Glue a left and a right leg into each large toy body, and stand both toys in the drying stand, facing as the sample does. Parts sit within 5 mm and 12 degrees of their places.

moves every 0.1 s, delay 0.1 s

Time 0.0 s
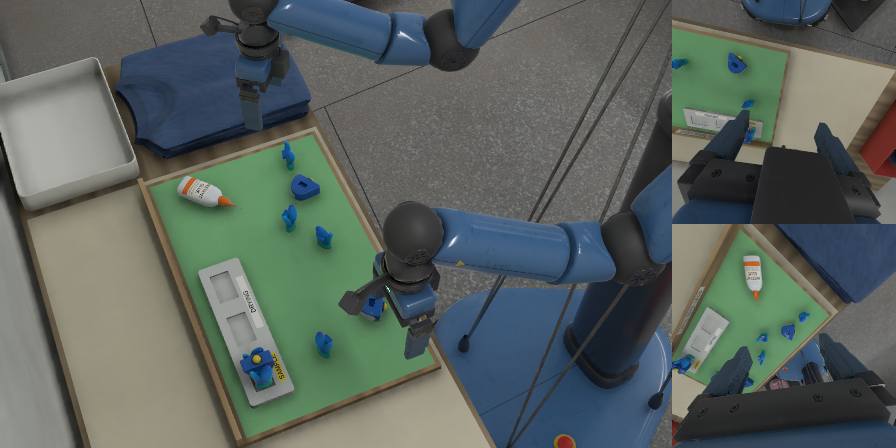C554 R468787522500600500528500596094e544753525 L522789417497600501540502408094e599755428

hold
B501497499
B503489498
B505478496
B507467495
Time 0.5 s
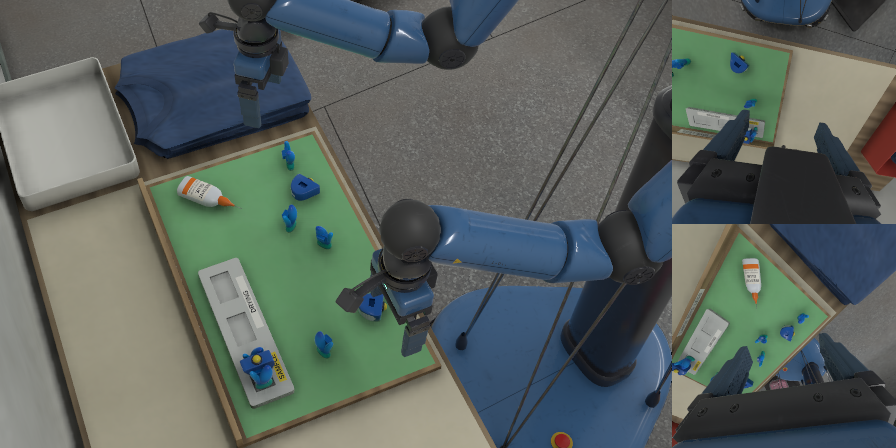C554 R466787525500600501528500596094e541753529 L519789420497600501540502408094e595755431

B509458493
B511450491
B512444490
B513441489
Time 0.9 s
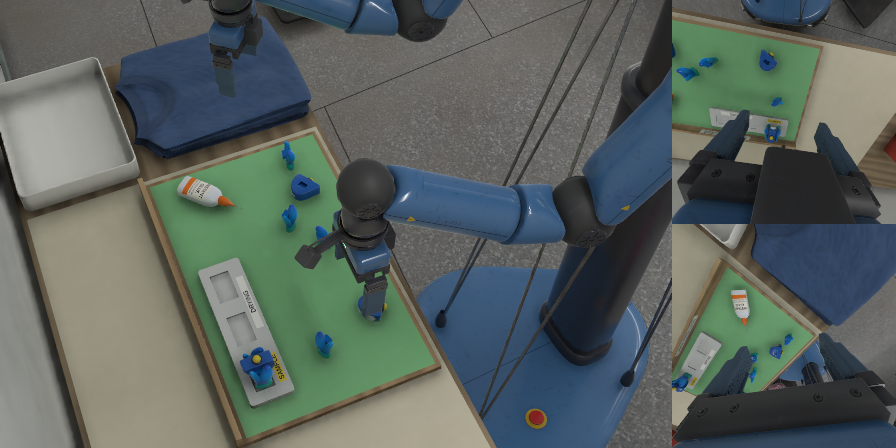C554 R454787544500600500530500595094e532753542 L505789438497600501538502407094e584755443

B514440489
B514440489
B513441490
B512445490
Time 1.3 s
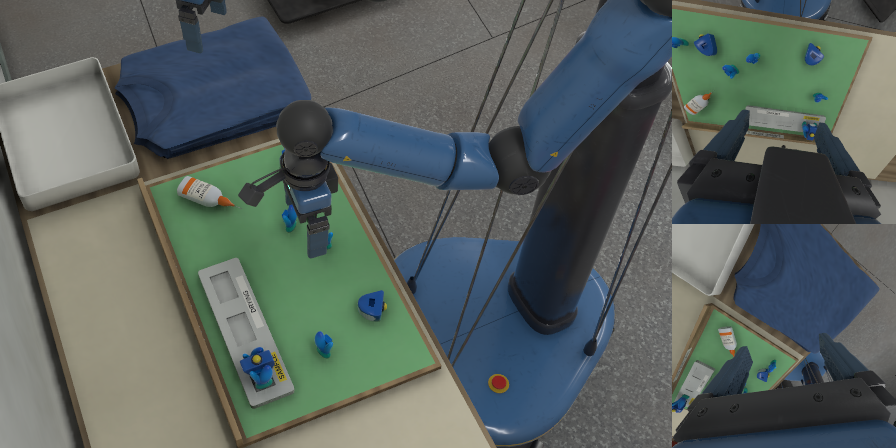C554 R436788573500600500534500594094e512753572 L483789466497600501534502406094e560755471

B510451491
B509458492
B507467494
B505478496
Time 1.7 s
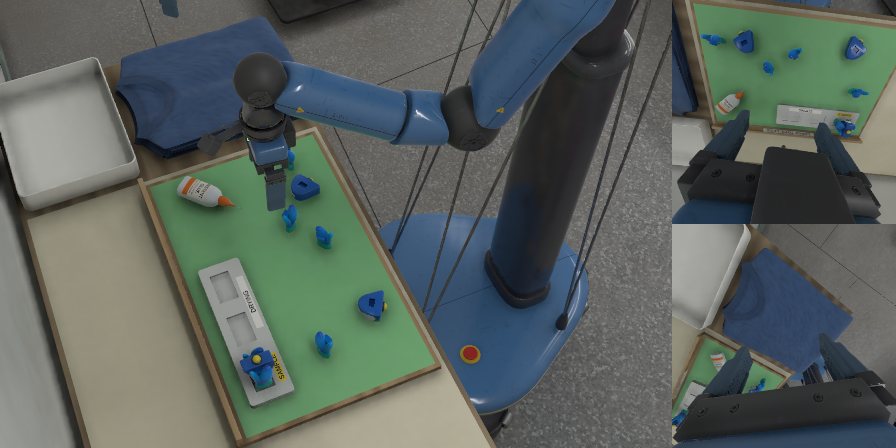C554 R426788592500600500536500593094e504753587 L470789484498600500532501405094e549755485

B503489498
hold
hold
hold
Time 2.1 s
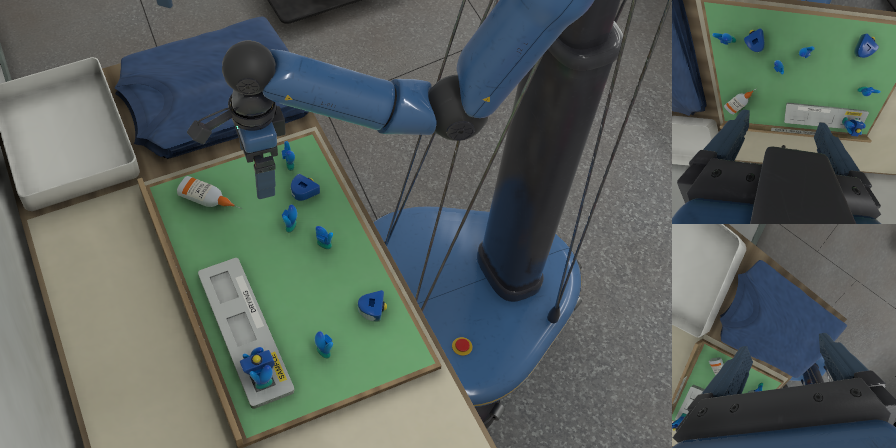C554 R424788595500600500536500593094e500753592 L467789487497600501532502405094e545755490

hold
hold
hold
hold
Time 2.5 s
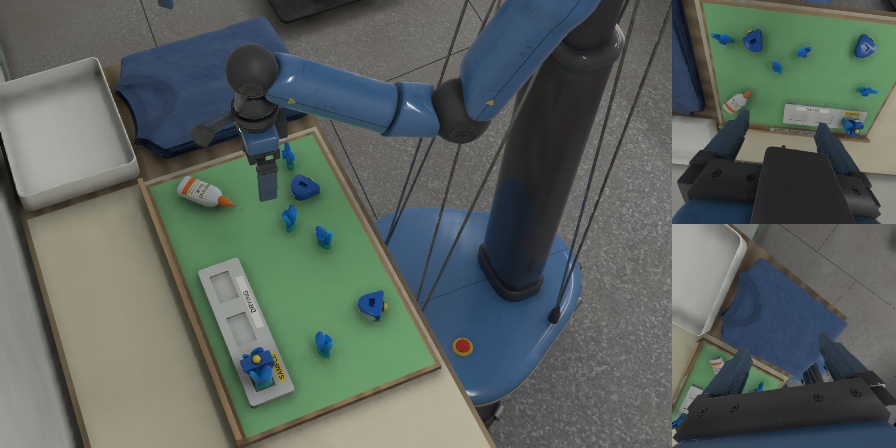C554 R424787595500600500536500593094e500753592 L468789487497600501532502405094e545755490

hold
hold
hold
R501501500 L501501500
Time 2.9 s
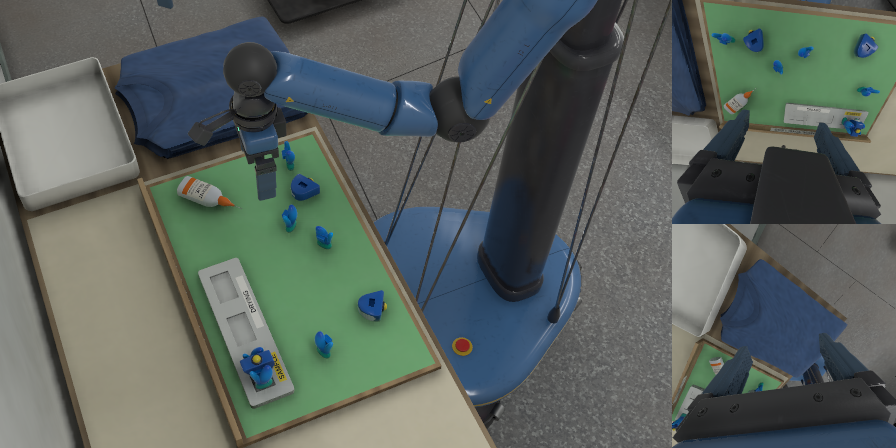C554 R424787596500600500536500593094e500753592 L468789487497600501532502405094e545755490

R500507501e500507500 L500507501e500507500
R500514501e500515500 L500514501e500515500
R500520500e500520500 L500520500e500520500
R499525500e501521500 L499525500e501521500
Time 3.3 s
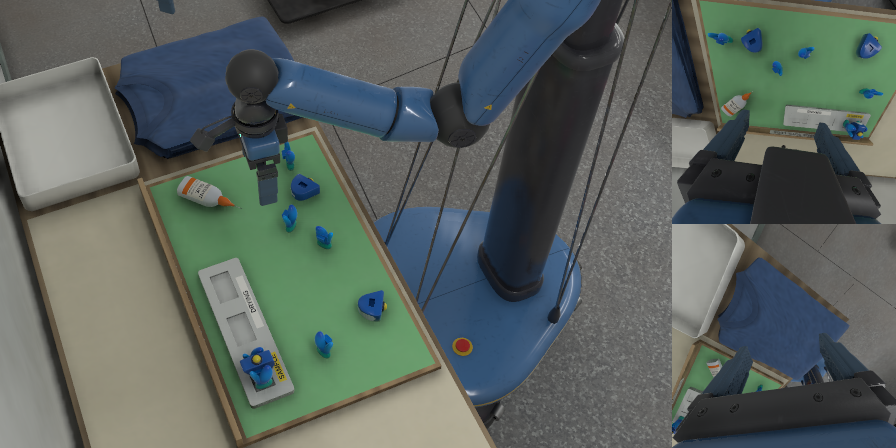C554 R424793596500600500536500593094e500759592 L468795487497600501532502405094e545760490

R500525499e501521500 L500525499e501521500
R500521500e501521500 L501521500e500521500
R500520500e500521500 L500519500e500521500
R500519500e500521500 L500519500e500521500
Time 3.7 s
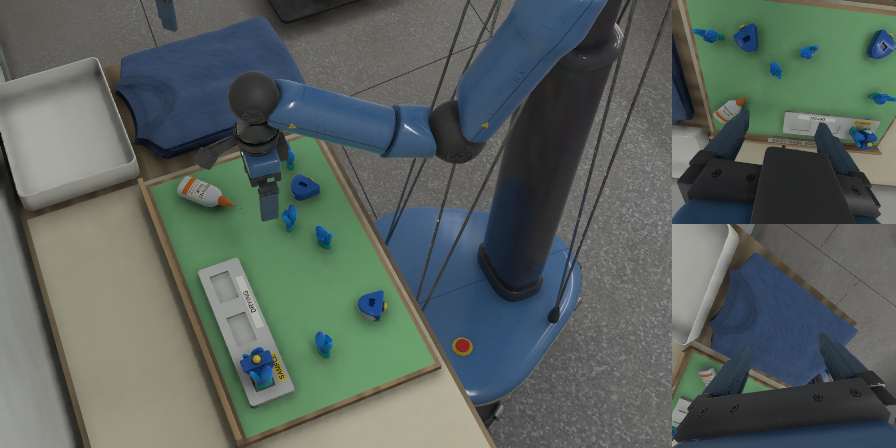C554 R424804596500600500536500593094e500768592 L468805487497600501532502405094e546769490

R500520500e500521500 L500520500e500521500
R500521500e500521500 L500521500e500521500
R500520500e500521500 L500521500e500521500
R501519500e500521500 L500519500e500521500
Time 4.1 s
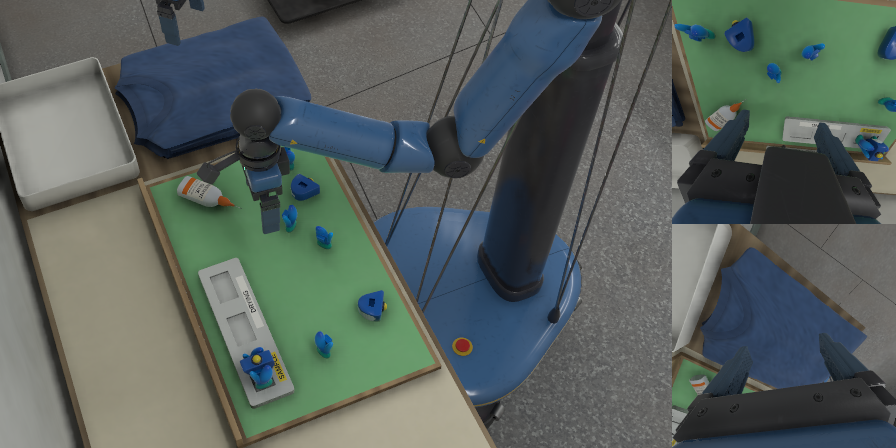C554 R424812596500600500536500593094e500775592 L468813487497600501532502405094e546776490

R500515500e499520500 L500515500e499520500
R500509500e498514500 L500508500e498514500
hold
hold
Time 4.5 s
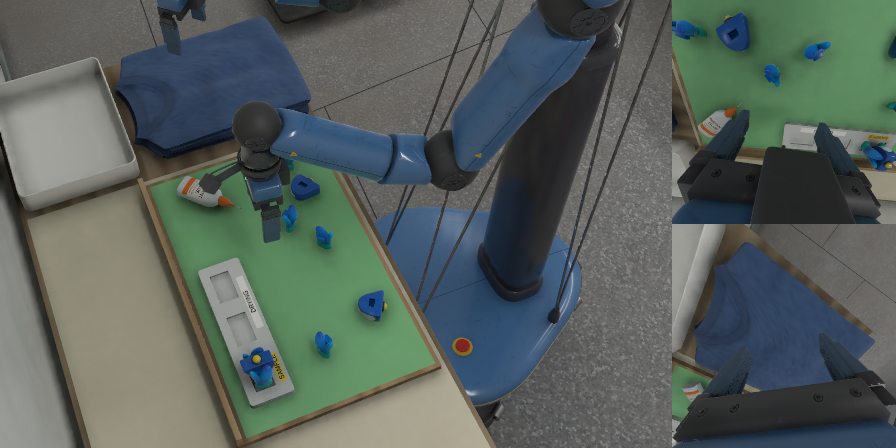C554 R424817596500600500536500593094e500784592 L467818487497600501532502405094e545785490

R501500500 L501501500
hold
hold
R505501498502502504460 L498500502500492501464
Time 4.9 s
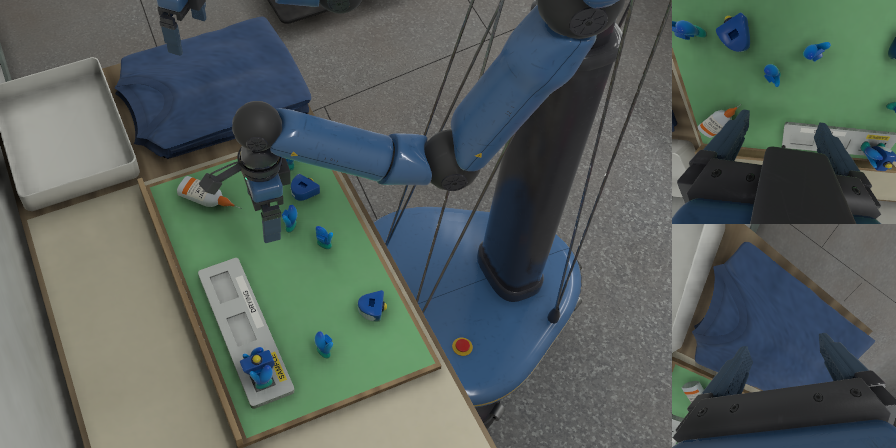C554 R424817596500600500536500593094e500783592 L468819487497600501532502405094e545785490

R511502495505505508460 L494500506501482502500
R523505490509508513460 L489500511502470504500
R535506485511510517500 L484500515503460505500
R543506482511508518500 L480500518504455504500
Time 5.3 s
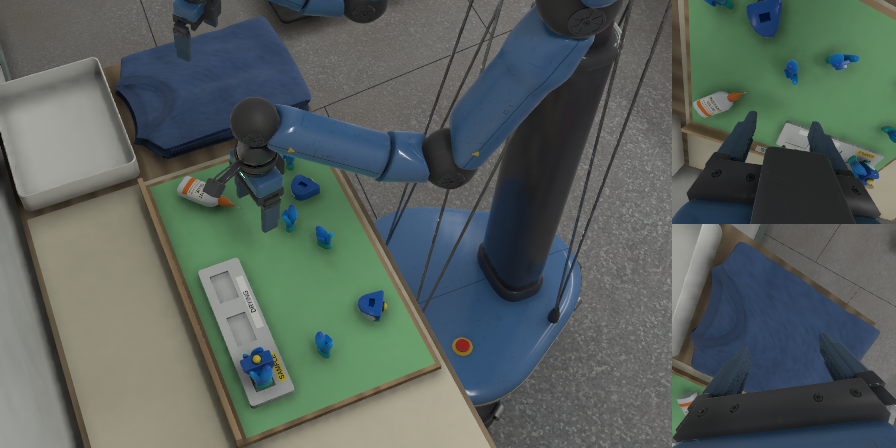C554 R431819592486598510545497589094e511787590 L464819490493600501562505422067e545784490

R545507480509505517500 L478500520505453503500
R545508480508501516500 L478501521506452503500
R544508481508497515474 L477503522506452503500
R543508481507493513500 L477504522507452502500
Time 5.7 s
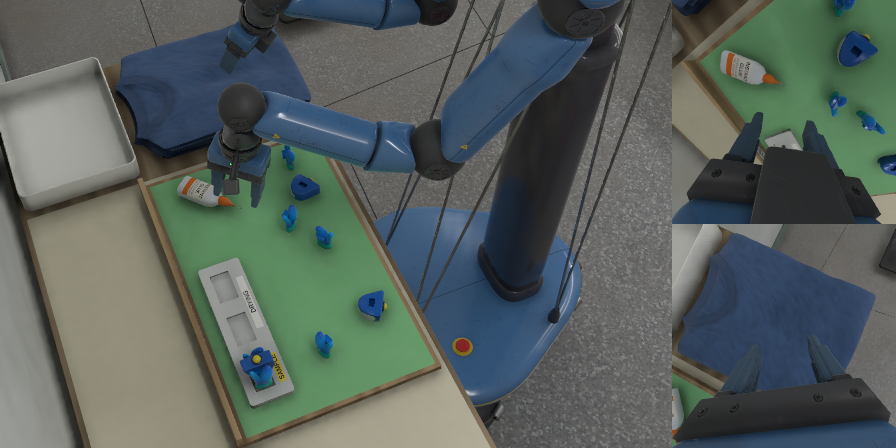C554 R451822584461589525550498586057e543791592 L454820499487599501597513482058e540782493

R540507482506490512500 L478504521508452501500
R530505486504490510500 L479506520508452499500
R519504491502492507500 L479509520507453498500
R508503496501496504500 L480513518505455495500
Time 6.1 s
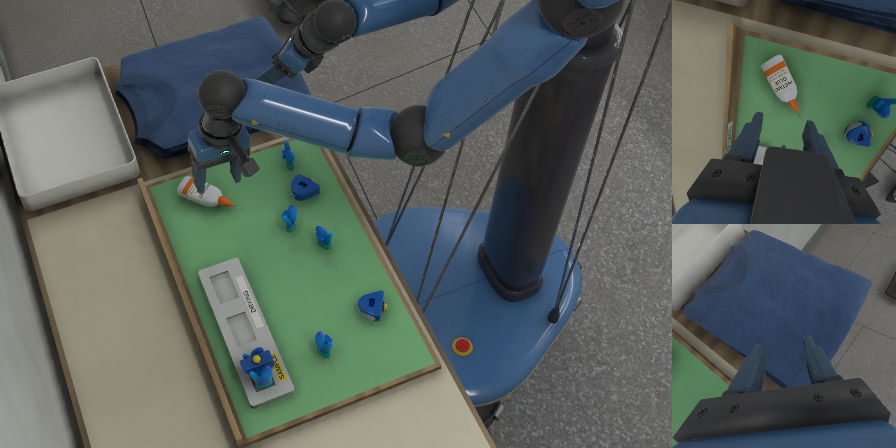C554 R467824577443578525539498592052e562786609 L444822508486599502584511552058e532778497

L483516515504459493500
L489514509502470492500
R500500499 L496512505500482492500
L500508502499491494500
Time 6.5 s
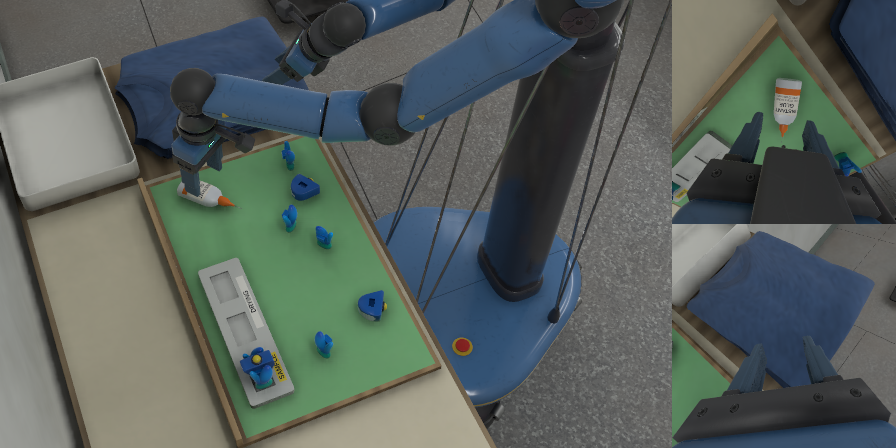C554 R467825577441577524537499593052e564784613 L438829514498600501545501589058e518767501

R501499500 L501505500
L501502500
L500502500500500500500
hold
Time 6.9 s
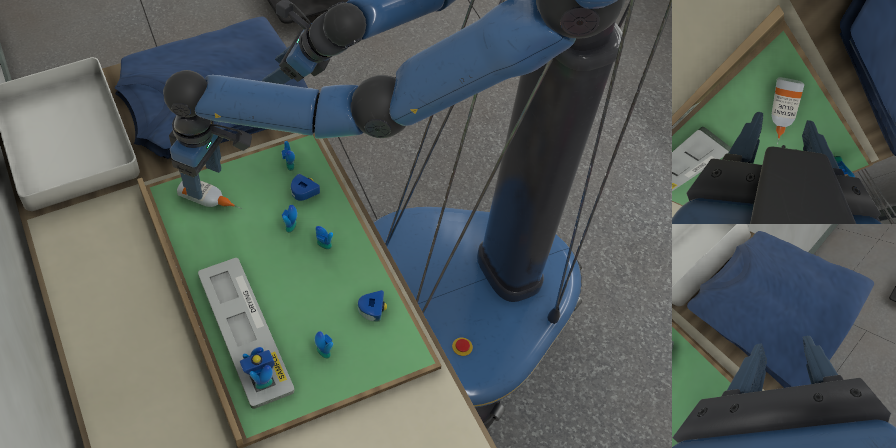C554 R468824577441577524537499593052e564784613 L438831514500600500542500591058e517766501

hold
hold
L501509500
L501519501501500500500
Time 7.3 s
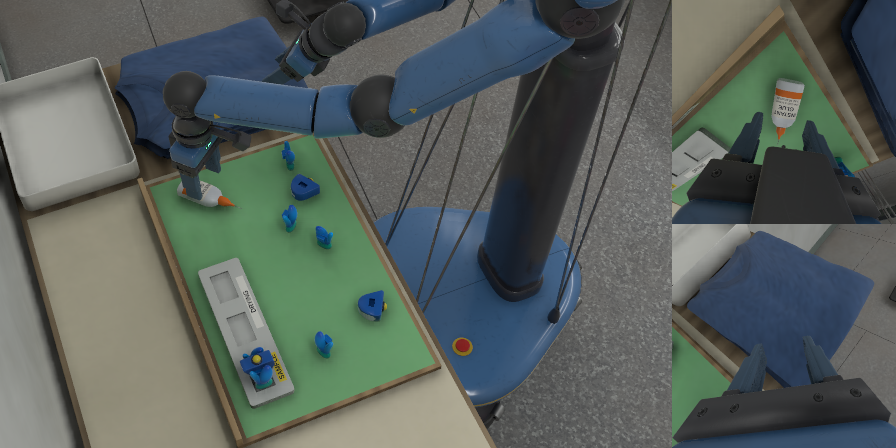C554 R468825577441577524537499593052e564784613 L438831514500600500542500591058e517765501

L500525501
L499525500
L500518500
L501509500
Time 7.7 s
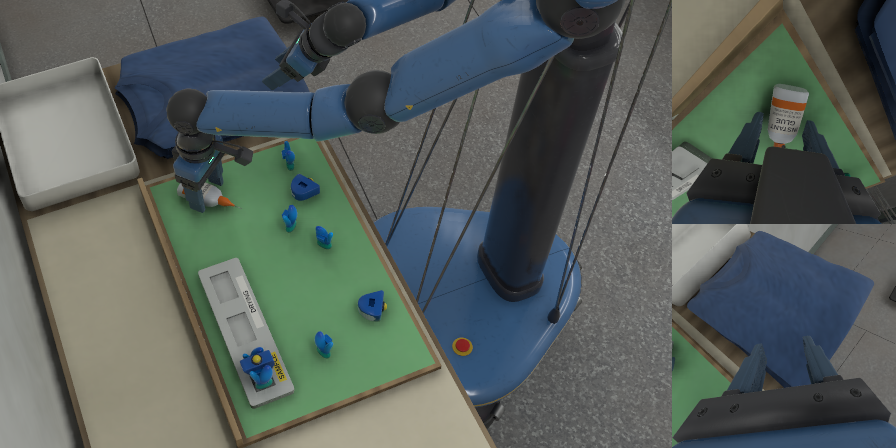C554 R468825576441577524537499593052e564784613 L438842514501600501542499591058e515763502

L500503500500500500500
hold
hold
L501500500500500500480
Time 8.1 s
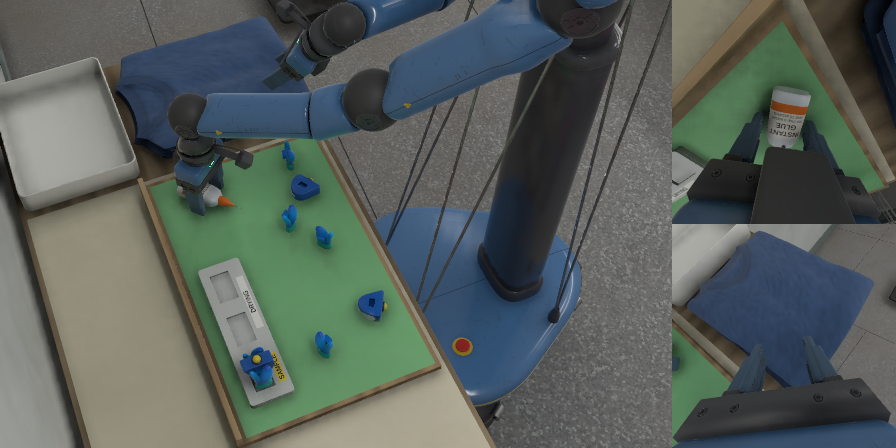C554 R468825577441577524537499593052e564784613 L438843514500600501542499591058e514762502

hold
hold
hold
hold
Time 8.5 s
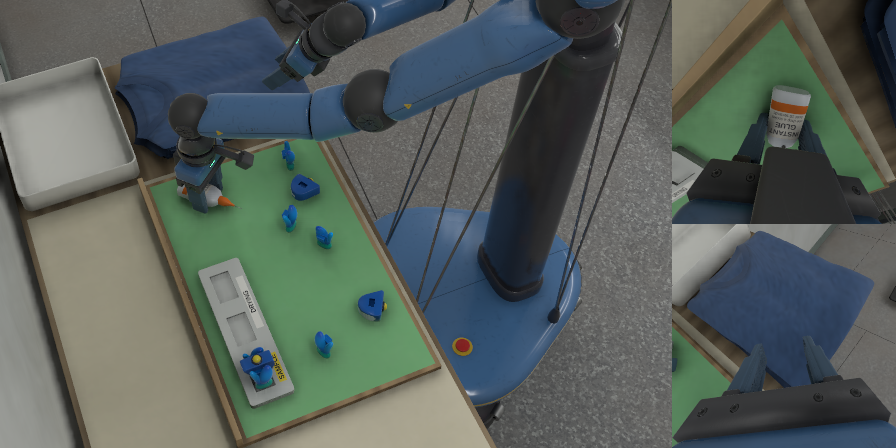C554 R468825576441577524537499593052e564784613 L438844514500600501542499591042e514763502

hold
hold
L500499500500500500495
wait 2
L500500500
hold
R501500498500499500500 L500498500
R504500490500495500500 L500493500501500502500
R508500480500491500500 L500487500502500506500
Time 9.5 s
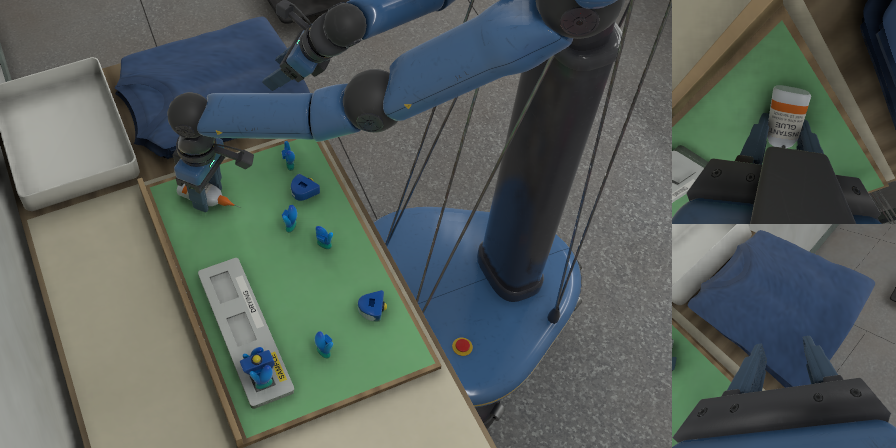C554 R468825575440577522534499594052e564784614 L438842514499600501542499591041e515764501

R511500473501487500500 L502485501504501511500
R513499469501486499500 L504485502506501515500
R513499468500486499500 L506484502508501518500
R511499471499487500500 L512480504511503520500
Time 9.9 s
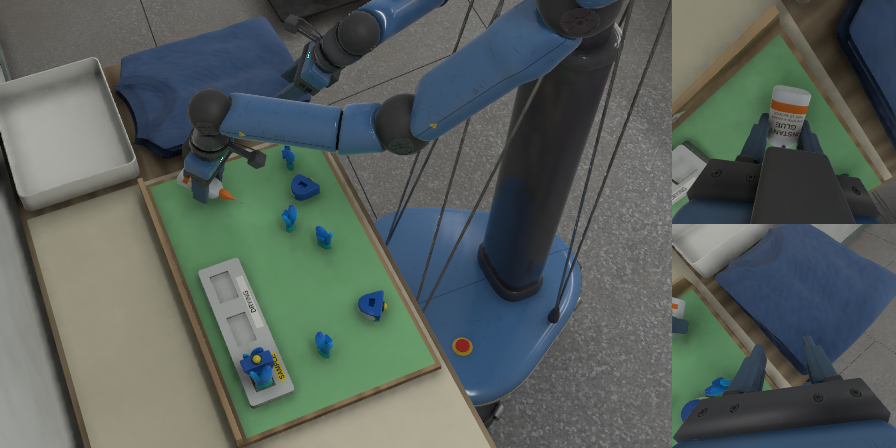C554 R473824563438577513517497599052e560784618 L439836515482598508543501590041e526774499

R509500477499490500500 L520476507514506521500
R506500485500494500500 L529473510518507522500
L538471513521508522500
L545474514522507520500
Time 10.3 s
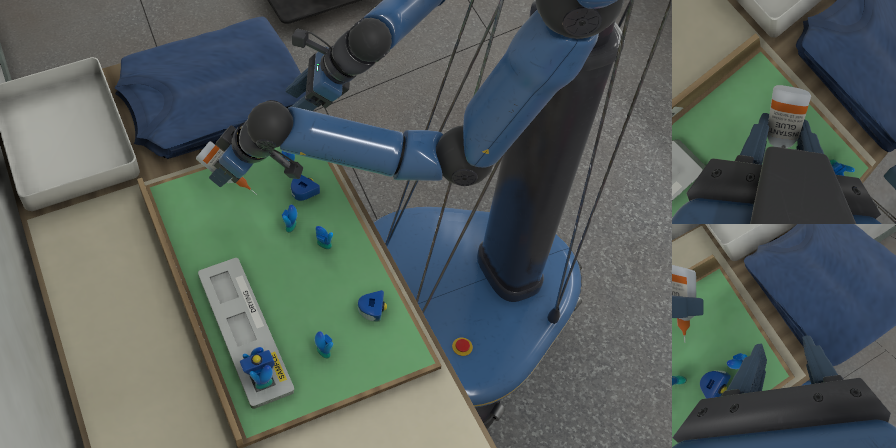C554 R476825555437577504504498600052e556784620 L449825518454583532551496586041e551787494

L549480515523506518500
L540493513520504513500
L524507508513501505500
L510513503507500500500
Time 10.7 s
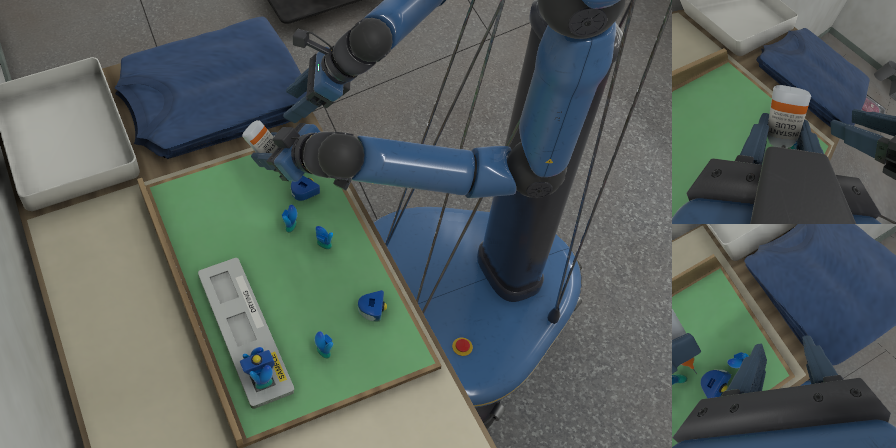C554 R477824555437577504504498600052e556784620 L468820524441557557559483579041e583791491

L502512501
L500508500
hold
L501501500
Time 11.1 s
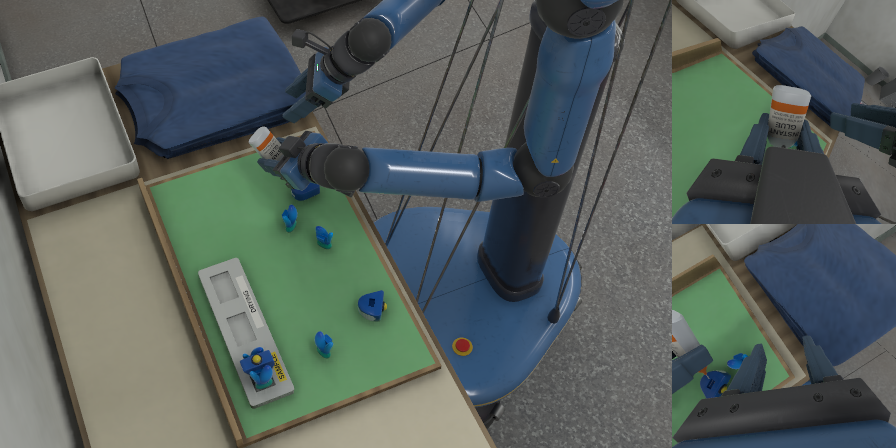C554 R476825555437577504504498600052e556784620 L469824525441556559559480578041e583791491

hold
hold
hold
hold
